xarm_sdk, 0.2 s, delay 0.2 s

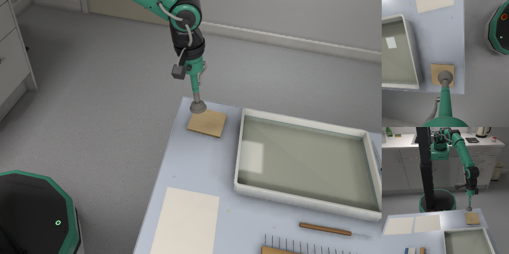R 211 -641 75, 4 -20 -98, 0 98 -20, 40. Camera -444 -692 677, 69 7 -72, 18 -98 9
arm.set_servo_cartesian([211.4, -641.5, 75.0, -168.7, 2.5, -179.8])
arm.set_gripper_position(850)

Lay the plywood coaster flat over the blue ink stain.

arm.set_servo_cartesian([207.1, -624.9, 115.6, -169.9, 2.4, -179.8])
